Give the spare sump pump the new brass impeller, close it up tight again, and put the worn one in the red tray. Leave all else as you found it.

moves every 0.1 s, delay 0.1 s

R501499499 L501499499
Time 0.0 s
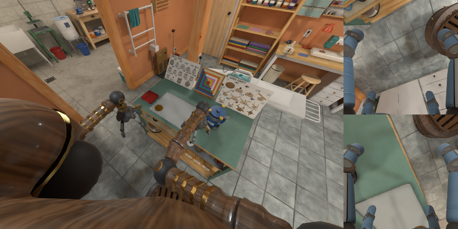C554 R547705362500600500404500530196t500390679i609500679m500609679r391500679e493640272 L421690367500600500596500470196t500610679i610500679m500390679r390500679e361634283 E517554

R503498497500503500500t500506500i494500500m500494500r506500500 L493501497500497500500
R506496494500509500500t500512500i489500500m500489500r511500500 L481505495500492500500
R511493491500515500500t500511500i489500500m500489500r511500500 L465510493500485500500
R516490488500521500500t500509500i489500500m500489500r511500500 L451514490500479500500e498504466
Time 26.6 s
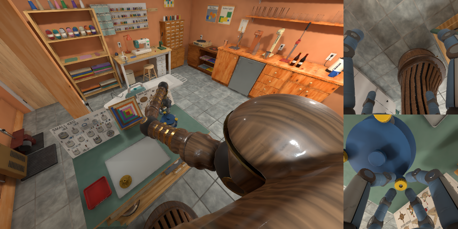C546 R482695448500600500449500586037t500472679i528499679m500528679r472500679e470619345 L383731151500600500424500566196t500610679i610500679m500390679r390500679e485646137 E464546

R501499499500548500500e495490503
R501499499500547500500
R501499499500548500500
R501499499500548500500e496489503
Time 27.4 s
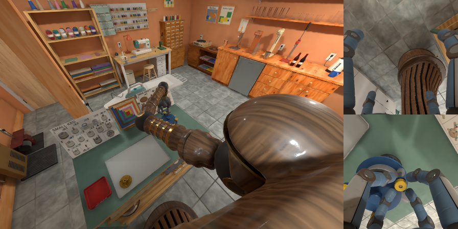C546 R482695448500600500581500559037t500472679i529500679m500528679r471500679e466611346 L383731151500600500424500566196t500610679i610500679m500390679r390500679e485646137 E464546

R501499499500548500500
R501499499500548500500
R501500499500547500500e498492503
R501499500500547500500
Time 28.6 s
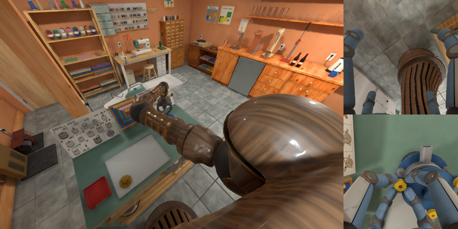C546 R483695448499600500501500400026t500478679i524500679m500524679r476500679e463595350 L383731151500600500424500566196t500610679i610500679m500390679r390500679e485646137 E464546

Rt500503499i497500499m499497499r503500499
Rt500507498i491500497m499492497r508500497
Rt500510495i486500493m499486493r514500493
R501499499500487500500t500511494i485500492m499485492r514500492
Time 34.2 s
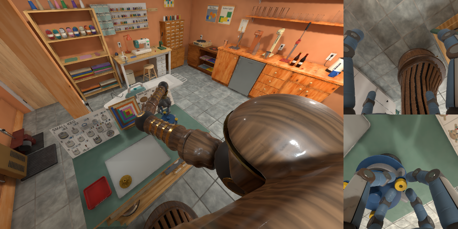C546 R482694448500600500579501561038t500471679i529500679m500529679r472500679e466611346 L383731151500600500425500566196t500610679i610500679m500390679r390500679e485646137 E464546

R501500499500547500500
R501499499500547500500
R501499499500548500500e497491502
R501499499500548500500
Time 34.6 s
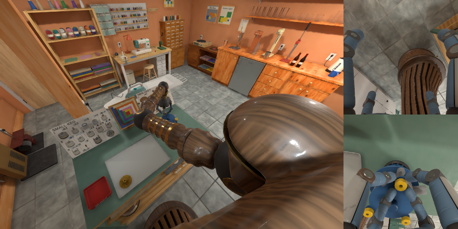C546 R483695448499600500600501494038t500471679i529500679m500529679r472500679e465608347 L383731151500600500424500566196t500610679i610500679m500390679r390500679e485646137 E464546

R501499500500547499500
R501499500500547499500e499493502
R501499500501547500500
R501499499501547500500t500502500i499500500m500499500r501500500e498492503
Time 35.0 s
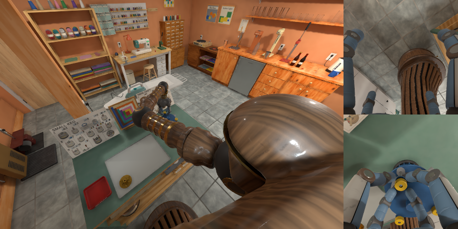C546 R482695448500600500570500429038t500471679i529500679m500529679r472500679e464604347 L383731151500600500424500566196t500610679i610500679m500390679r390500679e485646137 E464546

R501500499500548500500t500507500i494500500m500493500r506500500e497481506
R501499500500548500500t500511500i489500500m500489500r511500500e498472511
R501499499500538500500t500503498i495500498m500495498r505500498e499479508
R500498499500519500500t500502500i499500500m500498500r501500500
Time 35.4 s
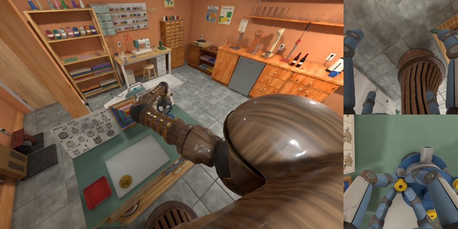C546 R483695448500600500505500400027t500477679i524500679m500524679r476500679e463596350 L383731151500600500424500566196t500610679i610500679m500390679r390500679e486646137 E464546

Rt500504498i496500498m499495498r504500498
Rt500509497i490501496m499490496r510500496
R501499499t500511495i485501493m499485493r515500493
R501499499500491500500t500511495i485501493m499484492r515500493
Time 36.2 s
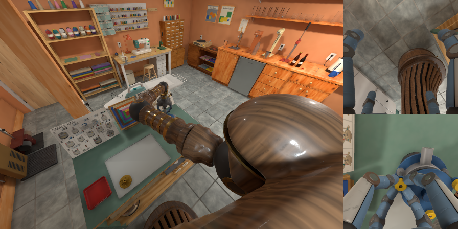C546 R483695448500600500525500403021t500480679i520501678m499521679r479499679e462596349 L383731151500600500425500566196t500610679i610500679m500390679r390500679e485646136 E464546

R501499499500452500500
R501499499500453501500
R501499499500453501500
R501499499500452500500e503507500
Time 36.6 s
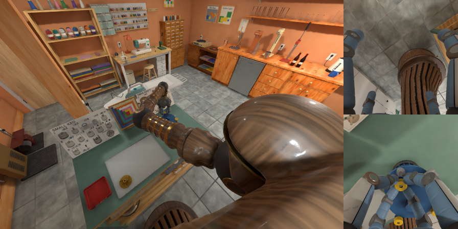C546 R482695448500600500583500444021t500480679i520501678m499521679r480499678e465606346 L383731151500600500424500566196t500610679i610500679m500390679r390500679e485646136 E464546

R501499499500452500500
R501499499500453500500i487498493m502485492
R501499500500453501500e505507501
R501499500500452501500
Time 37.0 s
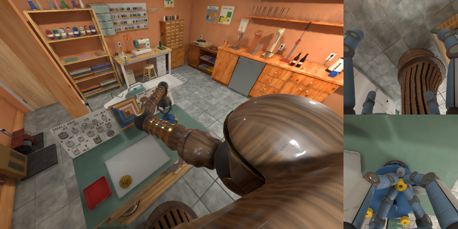C546 R482695448500600500599500514021t500480679i520501678m500521679r480500678e466610346 L383731151500600500424500566196t500610679i610500679m500390679r390500679e485646137 E464546

R501499499500452500500
R501499500500453500500e505507500
R501499500500453500500
R501499500500452500500
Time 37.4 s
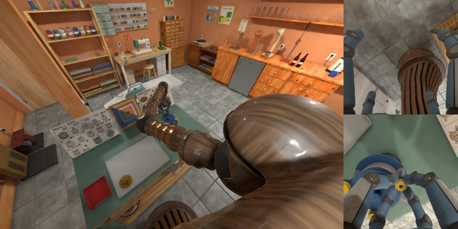C546 R482695448500600500565500576021t500480679i520500678m500521679r480500678e468614345 L383731151500600500424500566196t500610679i610500679m500390679r390500679e485646137 E464546

R501499500500451500500e505508500
R501499500500451501500
R501499500500450501500
R501499500500450500500i487497493m503486492e507509500
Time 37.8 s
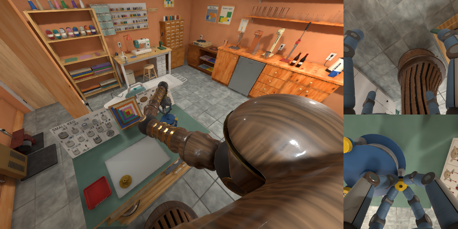C546 R482694448500600500496500600021t500480679i520500678m500521679r480500678e470618345 L383731151500600500425500566196t500610679i610500679m500390679r390500679e485646137 E464546

R501499499500451500500
R501499499500451500500
R501499500500450500500e508509500
R501499499500450501500
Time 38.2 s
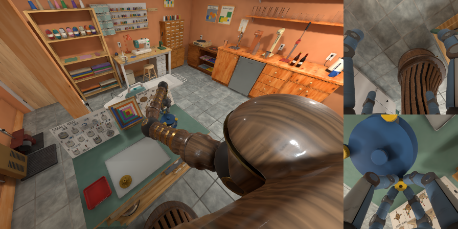C546 R483694448501600500428501570021t500480679i520500678m500521679r480500678e473623344 L383731151500600500424500566196t500610679i610500679m500390679r390500679e485646137 E464546

R501499499500450501500
R501498499500450500500e508509500
R501499499500451500500
R501499499500451501500
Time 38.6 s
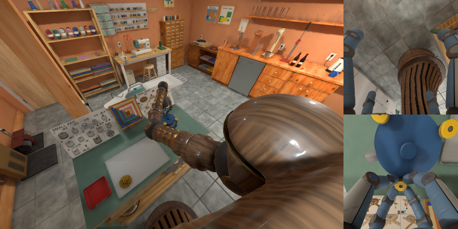C546 R482694448501600500400501500021t500480679i521499678m501521679r480500678e477627344 L383731151500600500424500566196t500610679i610500679m500390679r390500679e485646136 E464546

R501498499500450501500t500508496i490499495m501490495r511501494e510508501
R501499499500450500500t500502499i497500499m500497499r503500499
R501499499500455500500t500499500i501500500m500501500r499500500
R501499499500489501500t500498500i501500500m500501500r499500500e501501501
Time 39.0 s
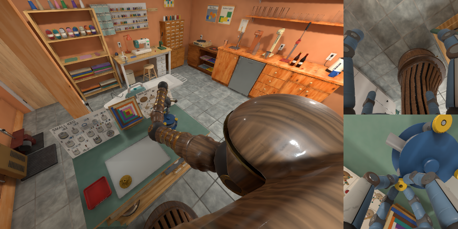C546 R482695448501600500427501431022t500480679i521500679m501521679r480500678e481632344 L383731151500600500424500566196t500610679i610500679m500390679r390500679e485646136 E464546

R501499499500528501500t500498500i502499500m501502500r498501500
R501499499500546500500t500498500i502500500m500502500r498500500
R501499500500550500500t500494499i507500499m500506499r494500499e490488500
R501500499500550500500t500494499r494499499
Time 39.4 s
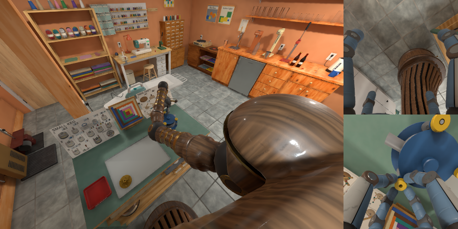C546 R483694448500600500415500448028t500477680i523499679m501523679r477500679e480630344 L383730151500600500424500566196t500610679i610500679m500390679r390500679e485646137 E464546

R500499500500550500500t500496500i504501500m499504500r496500500
R501499499500550499500r498500501e487485501
R501499499500549499500
R500499499500549500500e490485502
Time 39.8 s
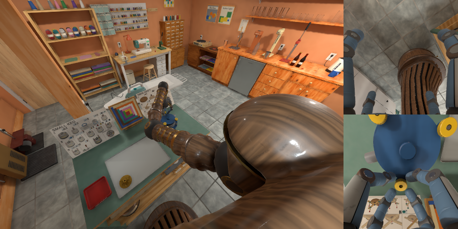C546 R483694448500600500402500522038t500471679i529500678m500528679r471500679e475625344 L383731151500600500425500566196t500610679i610500679m500390679r390500679e485646137 E464546

R501499500500550500500
R501498499500550500500
R502500499500549500500e493489502
R501499500500549500500
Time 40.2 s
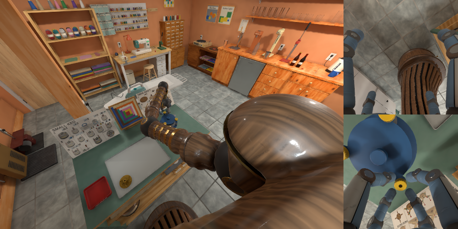C546 R483694448500600500445500583038t500471679i529500679m500529679r471500679e471620344 L383731151500600500424500566196t500610679i610500679m500390679r390500679e485646137 E464546

R500498500500549500500
R501499499500548500500e495489503
R501499499500548500500
R501499499500547500500
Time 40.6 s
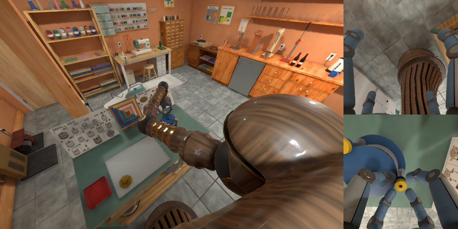C546 R483694448500600500516500599038t500471679i529500679m500529679r471500679e468615345 L383731151500600500424500566196t500610679i610500679m500390679r390500679e485646137 E464546

R501499499500547500500
R501499500500547500500e496489503
R501500500500547500500
R501499499500548500500
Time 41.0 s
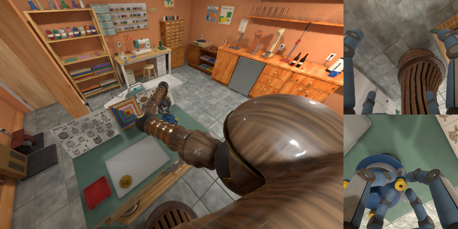C546 R483694448500600500577500563038t500471679i529500679m500529679r471500679e466611346 L383731151500600500425500566196t500610679i610500679m500390679r390500679e485646137 E464546

R501499499500548500500e497491502
R501499500500547500500
R501499499500547500500
R502500499500547500500e498492502
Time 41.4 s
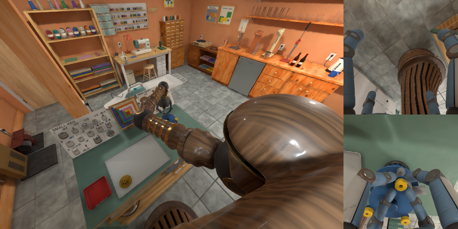C546 R482694448499600500600501495038t500471679i529500679m500529679r471500679e465607347 L383731151500600500424500566196t500610679i610500679m500390679r390500679e485646137 E464546

R501499499500547500500
R500498500500548500500
R501500500500548499500e499493502
R501500500500547500500t500501500r501500500
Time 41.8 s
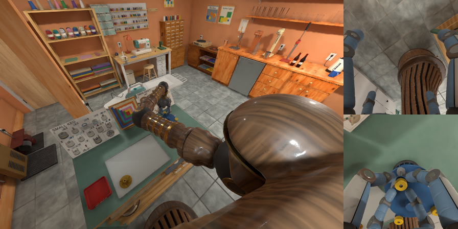C546 R482694448500600500571500430038t500471679i529500679m500529679r471500679e464604347 L383731151500600500424500566196t500610679i610500679m500390679r390500679e485646137 E464546

R501499499500547500500t500507500i494500500m500494500r506500500e497481506
R502498499500548500500t500511500i489500500m500489500r511500500e496475507
R500498499500540500500t500503498i496500498m500495498r505500498
R501499499500521500500t500502500i499500500m500498500r502500500
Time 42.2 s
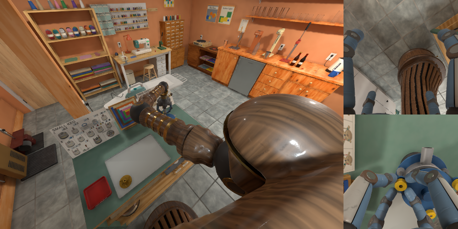C546 R483694448500600500506500400027t500477679i524500679m500524679r476500679e463597349 L383731151500600500425500566196t500610679i610500679m500390679r390500679e485646137 E464546

Rt500504498i497500498m500496498r504500498
Rt500509498i490500497m500491497r509500497
Rt500510496i488500495m500488495r512499495
R501499499500492500500
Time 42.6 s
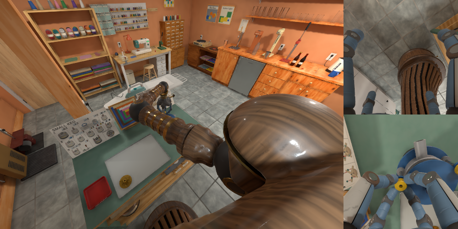C546 R483694448500600500488500401023t500479679i522500678m500522679r479500679e462596349 L383731151500600500424500566196t500610679i610500679m500390679r390500679e486646137 E464546

R501499499500474500500r511499494e503515496
R501499499500459500500t500509495i489499494m501488493r513500493e505522495
R500499499500453500500t500510495i487498494m501486493r514501493
R501499499500452500500t500511494i486498493m501485492r515501492
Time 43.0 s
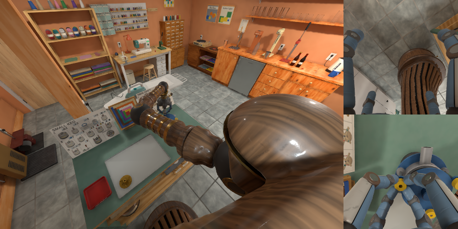C546 R483694448500600500523500403022t500480679i520501678m499521679r479499679e463601348 L383731151500600500424500566196t500610679i610500679m500390679r390500679e486646136 E464546

R501499499500452500500
R501499499500452500500e502505500
R501499499500453501500
R501499499500453501500
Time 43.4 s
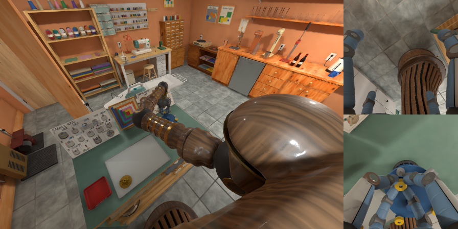C546 R482694448500600500582500443021t500480679i520501678m499521679r479500679e464605347 L383731151500600500424500566196t500610679i610500679m500390679r390500679e485646136 E464546

R501499499500452500500e503506500
R501499499500452500500
R501499499500453500500
R501498499500453500500
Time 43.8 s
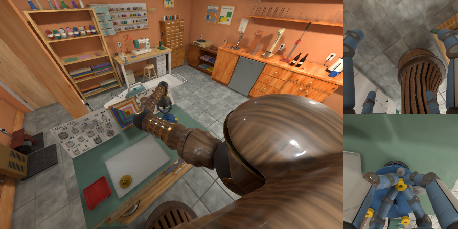C546 R482694448500600500599500512021t500480679i520501678m499521679r479500679e465608346 L383731151500600500424500566196t500610679i610500679m500390679r390500679e485646136 E464546

R501498499500452500500e504506502
R501499500500452500500i486497492m502486492r515502492
R501498500500453500500
R501498499500453500500
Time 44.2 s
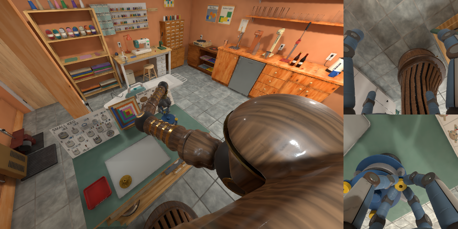C546 R482694448500600500566500575021t500480679i520501678m499521678r479500679e467612345 L383731151500600500424500566196t500610679i610500679m500390679r390500679e486646136 E464546

R501498500500452500500e505507501
R501498500499452500500
R501500499499452500500
R502500499500451501500e506509500
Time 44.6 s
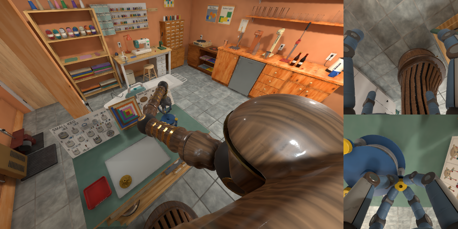C546 R482694448500600500499500600021t500480679i520500678m500521678r479500679e469616345 L383731151500600500424500566196t500610679i610500679m500390679r390500679e485646137 E464546

R501500500500451501500
R501499500500451500500
R501499499500450500500e507509500
R501499499500450501500
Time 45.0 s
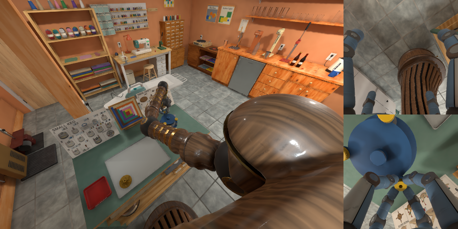C546 R482694448501600499431501572021t500480679i520499678m501520678r480501679e472621345 L383731151500600500424500566196t500610679i610500679m500390679r390500679e485646137 E464546

R501499499500451501500i486501493m499486494r514498493
R501500500500451500500e509510500
R501500500500455500500i486502493m497486493r514497493
R501499499500473500500
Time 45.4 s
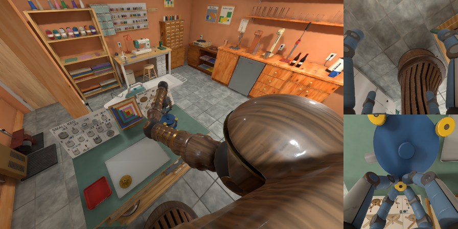C546 R482694448501600500400501505021t500480679i520498678m501520679r480502679e475625344 L383731151500600500424500566196t500610679i610500679m500390679r390500679e485646137 E464546

hold
Ri487502493r515498492
hold
R501497500
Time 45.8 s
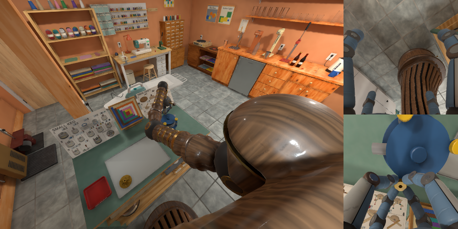C546 R482694448501600500402501481021t500480679i519499678m500520679r479501679e477627344 L383731151500600500424500566196t500610679i610500679m500390679r390500679e485646137 E464546

R501488500
R501477499
R501463499e491486503
R500454497500501501500i487503493r515497492e488482503
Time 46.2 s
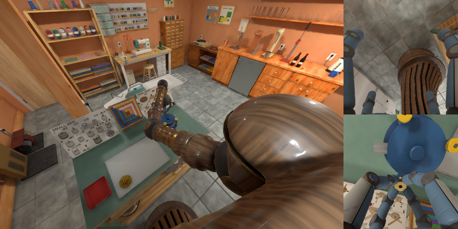C546 R482689448501600500402501481021t500480679i519499678m500520679r479501679e476626344 L383731151500600500424500566196t500610679i610500679m500390679r390500679e485646136 E464546

R497455490500506500500e486485498
R493467480500514500500e482492488
R486491467500528500500
R482513456499540500500
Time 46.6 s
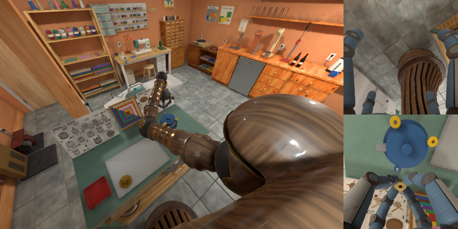C546 R481671444500600501400500491021t500480679i519500678m499520679r479500679e469621341 L383731151500600500424500566196t500610679i610500679m500390679r390500679e485646137 E464546

R480524450499544499500e477514454
R480527449499544499500e477512451
R480528450499544500500e479509451
R481529451499543500500e483508452
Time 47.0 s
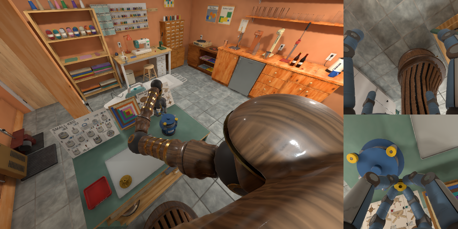C546 R472679424500600501414500552021t500480679i519500678m499520679r479500679e458627321 L383731151500600500424500566196t500610679i610500679m500390679r390500679e486646137 E464546

R483533454499540500500e487507454
R485539458499536500500e491507458
R487545465499530500500e496508466
R489549472499524500500e500510472
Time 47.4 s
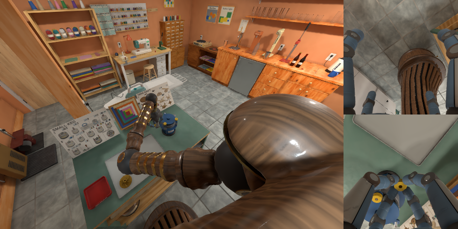C546 R464694404500600501460499592021t500480679i519500678m499520679r479500679e452630300 L383731151500600500424500566196t500610679i610500679m500390679r390500679e486646137 E464546

R491552475499522500500e502510477
R491552475499521500500e503509479
R491552476500522500500e504508481
R493550479500520500500e504508486
